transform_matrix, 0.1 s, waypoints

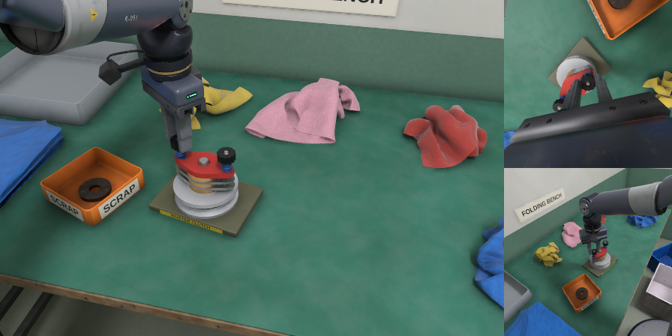R 575 -39 127, -1 0 -100, 59 81 0, 28. Camera 37 -313 559, 74 21 -64, 27 -96 0
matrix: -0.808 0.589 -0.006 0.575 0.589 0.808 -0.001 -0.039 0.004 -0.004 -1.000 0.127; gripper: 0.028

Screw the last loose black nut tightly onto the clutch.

matrix: -0.606 0.795 -0.004 0.576 0.795 0.606 -0.009 -0.039 -0.004 -0.009 -1.000 0.127; gripper: 0.000
